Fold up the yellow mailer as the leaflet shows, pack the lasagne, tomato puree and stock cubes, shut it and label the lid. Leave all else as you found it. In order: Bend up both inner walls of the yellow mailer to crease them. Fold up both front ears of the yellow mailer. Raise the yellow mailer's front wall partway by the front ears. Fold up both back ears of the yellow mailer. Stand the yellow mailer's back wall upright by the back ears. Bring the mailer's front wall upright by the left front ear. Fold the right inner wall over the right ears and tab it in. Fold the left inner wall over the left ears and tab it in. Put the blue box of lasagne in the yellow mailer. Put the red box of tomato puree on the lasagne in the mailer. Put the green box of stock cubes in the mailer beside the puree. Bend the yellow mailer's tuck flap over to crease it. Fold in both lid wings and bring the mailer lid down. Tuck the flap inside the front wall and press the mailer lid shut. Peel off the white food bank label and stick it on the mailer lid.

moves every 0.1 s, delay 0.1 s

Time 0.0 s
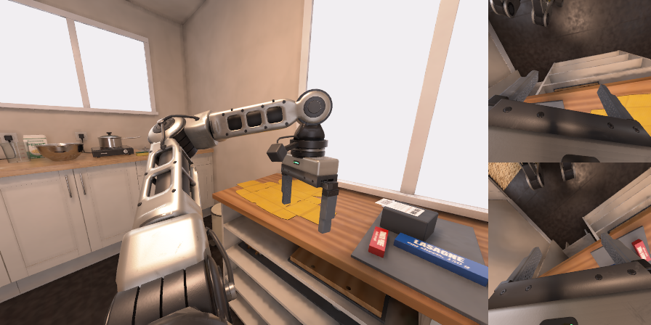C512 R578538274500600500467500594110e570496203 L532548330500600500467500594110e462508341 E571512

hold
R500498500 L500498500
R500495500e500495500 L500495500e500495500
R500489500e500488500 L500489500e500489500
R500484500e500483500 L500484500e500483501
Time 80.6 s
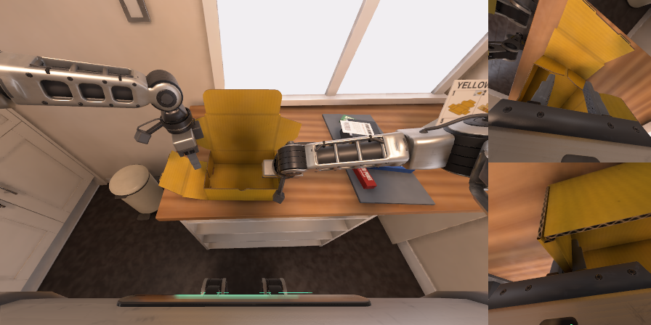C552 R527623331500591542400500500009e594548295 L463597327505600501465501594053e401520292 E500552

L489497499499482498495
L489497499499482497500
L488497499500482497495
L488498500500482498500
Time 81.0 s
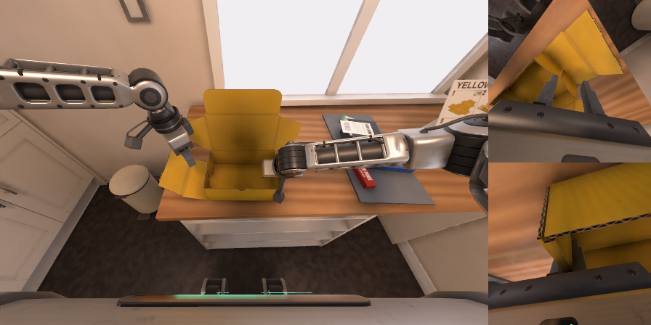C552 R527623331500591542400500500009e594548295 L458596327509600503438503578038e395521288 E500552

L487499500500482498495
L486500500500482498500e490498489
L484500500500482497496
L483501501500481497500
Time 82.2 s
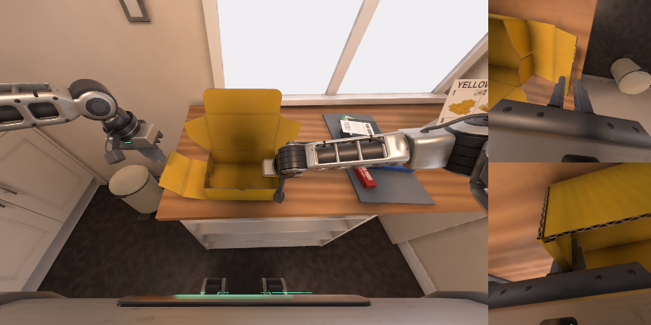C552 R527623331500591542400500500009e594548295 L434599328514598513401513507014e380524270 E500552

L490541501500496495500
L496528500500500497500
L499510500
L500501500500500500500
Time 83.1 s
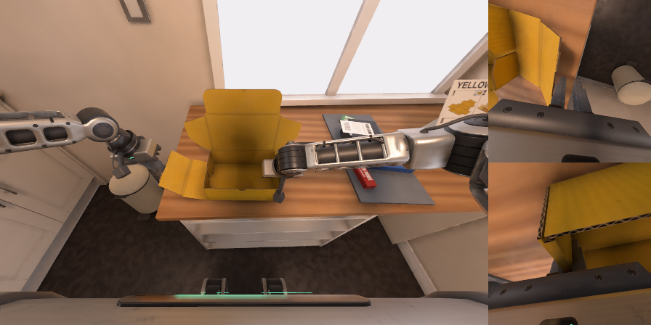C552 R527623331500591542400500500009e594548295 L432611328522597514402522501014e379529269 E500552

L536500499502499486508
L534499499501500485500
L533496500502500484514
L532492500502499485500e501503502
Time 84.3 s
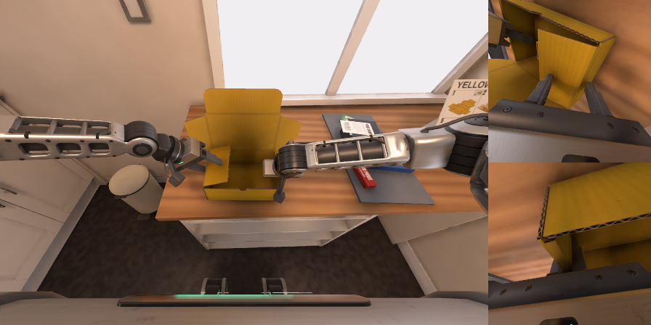C552 R528623331501591542400500500009e594548295 L475607328552581527416554500060e388533282 E500552

L500514502503499518496
L499517503503499519500
L499519503502499518496
L498521503504499517500
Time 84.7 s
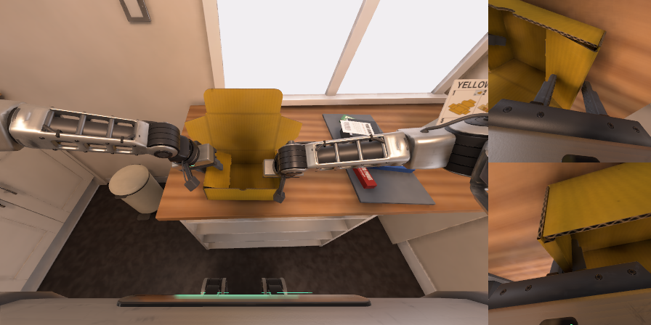C552 R528623331501591542400500501009e594548295 L475612328527591532404528501048e397532290 E500552

L497522504506499516495
L495520505506499513500e523508513
L495517505506499510490
L493511503504500506500
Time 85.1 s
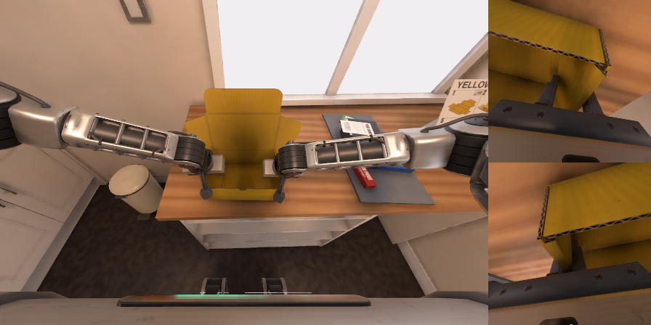C552 R528623331501591542400500501009e594548295 L474620330505592539400505501039e408536298 E500552

L493508501501500502490
L491506501500500500487
L494504500
hold
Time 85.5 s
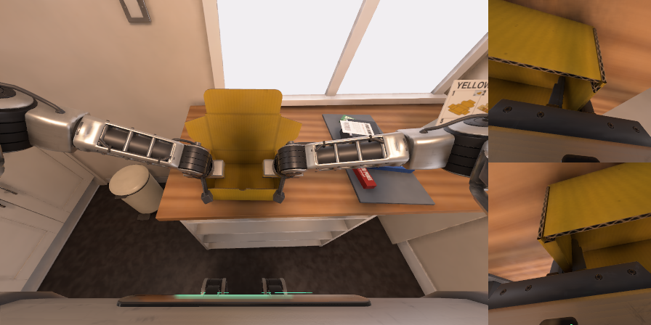C552 R528623331501591542400500501009e594548295 L471623331501590543400500501018e409537298 E500552

L497503500499499501500
L497503500499499501491
hold
L500502500
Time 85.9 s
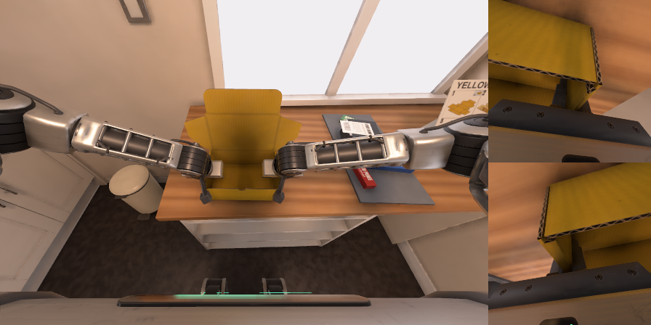C552 R528623331500591542400500501009e594548295 L470623331500590543400500500011e409537298 E500552

L500507500499500500497
L500512500
L500517500
L500521500
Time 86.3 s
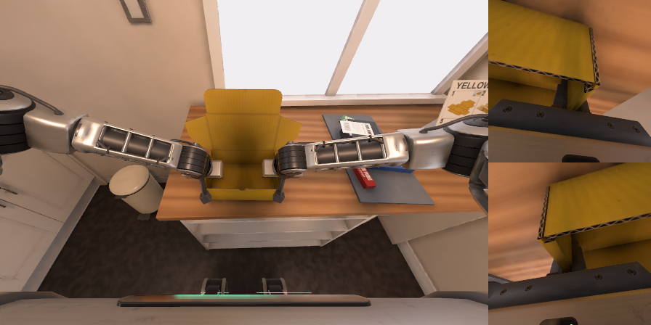C552 R528623331500591542400500501009e594548295 L470624331500590543400500501009e409538298 E500552

L501521500
hold
L501516500500500501500
L500512500500500503510
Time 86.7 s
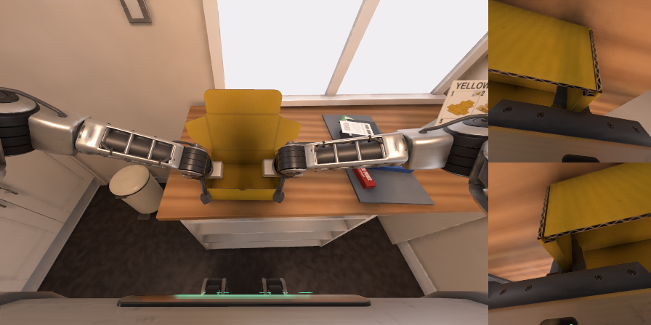C552 R528623331500591542400500501009e594548295 L470625331500591542400499501009e409539298 E500552

L496513500500500509500e517504508
L493514501501500514510
L495514501502499511500
L498515501
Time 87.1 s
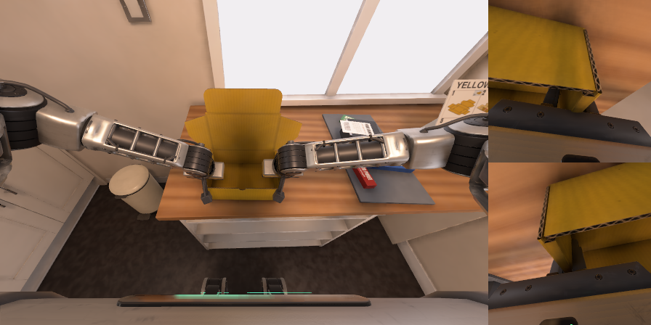C552 R528623331500591542400500501009e594548295 L468625331491591541401489502029e413537300 E500552

L499516501
L500514501
L502504501502499499500
R500503500500500500521 L504495501503499496504
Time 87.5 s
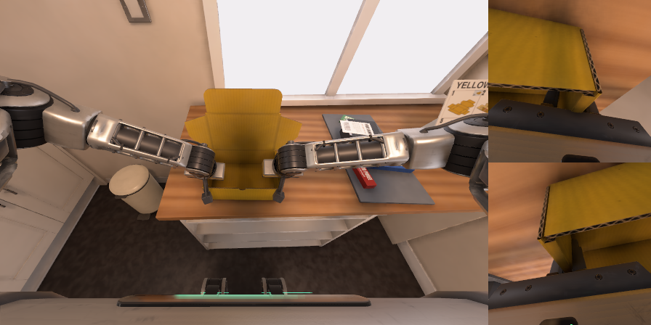C552 R528623331500591542400500501009e594548295 L468625331489591540401487502029e414537301 E500552

L503493502503498497500
hold
hold
L500500500501500500500
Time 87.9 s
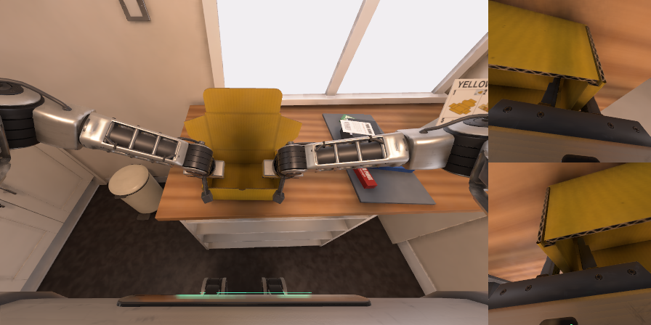C552 R528623331501591542400500501030e594548295 L469623331492591542400491501033e412537299 E500552

hold
hold
hold
R499500500
L499501500
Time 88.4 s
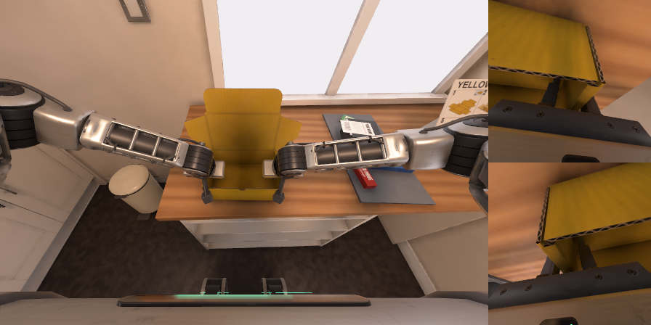C552 R528623331500591542400500501030e594548295 L469623331492590542400491501033e412537299 E500552

hold
R500500500
hold
hold
R500479497 L500480498e495486499
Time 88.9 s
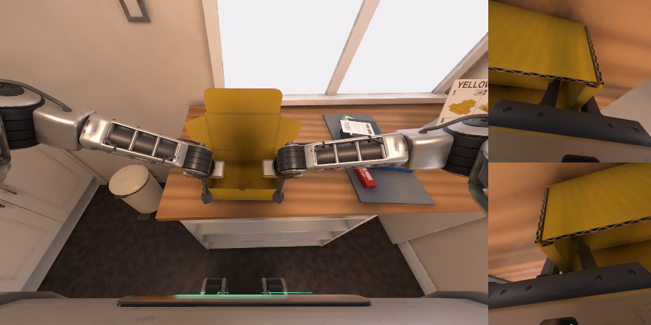C552 R527623331500591542400500501030e594548295 L469623331492590542400491500033e412537299 E500552

R500459495 L500459495e492472498
R502451493500499499500 L499450493
R505454492499498499500 L495454491498501500500
R516463488497494498500 L483464486494504500500
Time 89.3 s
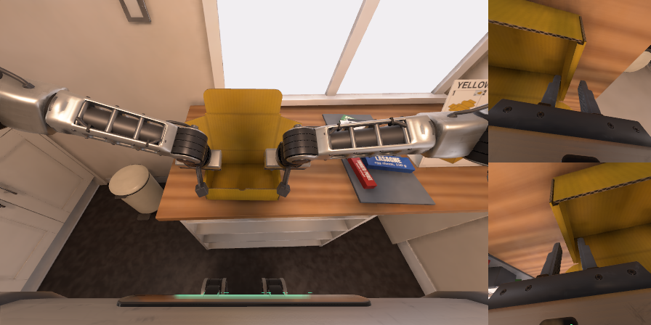C552 R528606328500591542400501500030e596542295 L469607328493590542400491501033e409528298 E500552

R529473483495488496504 L470475480489508500506
R538485484494485495500e536481470 L462485476486510500500e459485465
R542494489494484495507e535485465 L459491475485510500507e460491461
R544499498494484495500 L458494474485510500500e464497459
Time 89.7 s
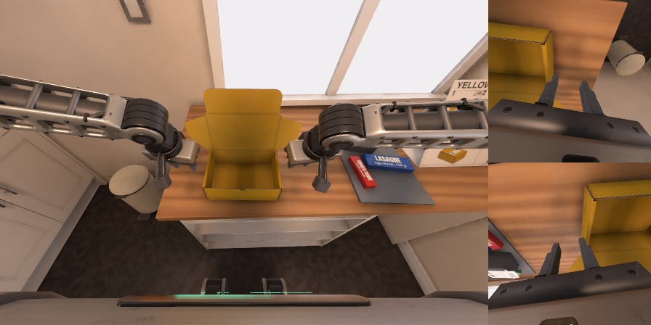C552 R539596323499593537401505485034e609533286 L457597321496595530401492512039e394519287 E500552

R546500505494484495504 L457494474485510500507e468501458
R546501509494483495500 L456494474485511500500e474503459
R546501511494483494505 L459495476485510500506
R546501512493483494500 L475497485490506501500
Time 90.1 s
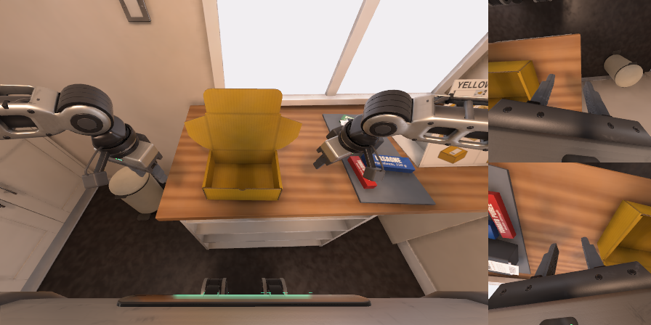C552 R561596324498596526410510457048e620529271 L437593308501600506405499530059e380519268 E500552

R546500513494483494504 L491499495
R546500513494483494500
R545500512494483495505
R545500513494483495500
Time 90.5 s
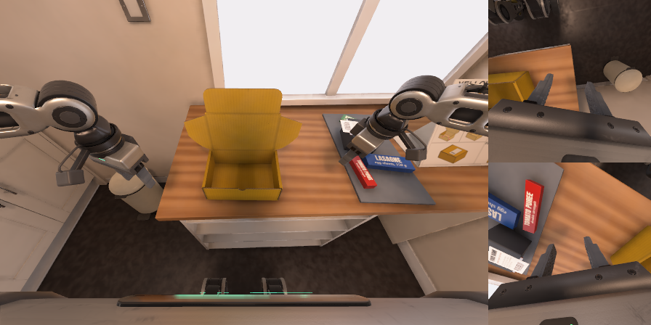C552 R581596330500599517424511435057e624529264 L432593305500600500406500534059e377520262 E500552

R546501513494483494505e498495501
R546501512494483494500e498496505
R546500512494483494504
R546503512494483494500
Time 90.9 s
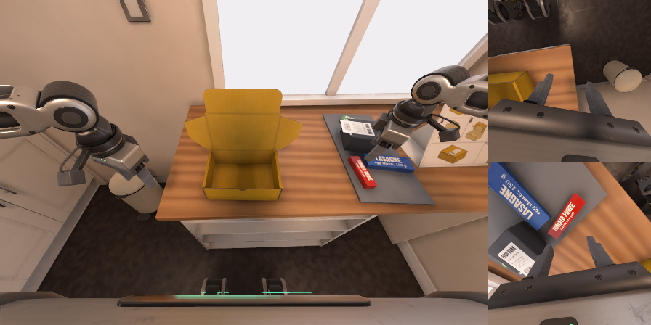C552 R601596335505600508444509418066e624528264 L432593305500600500406500534059e377520263 E500552

R545505513494483495505
R545508513494483495500
R545510513494483494504
R545511513494483494500
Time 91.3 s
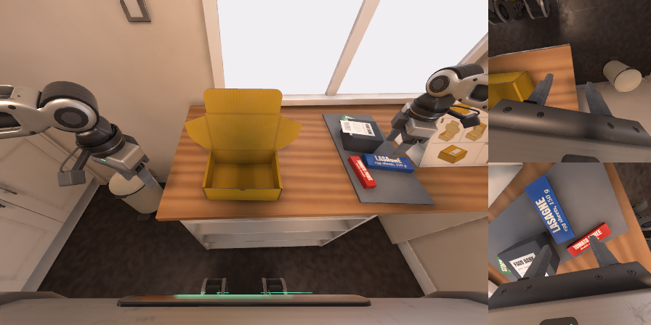C552 R621599341511599501467504406075e621529269 L432593305500600500406500534059e377520263 E500552

R542511512495484494505
R526507507497490496500
hold
R501500500
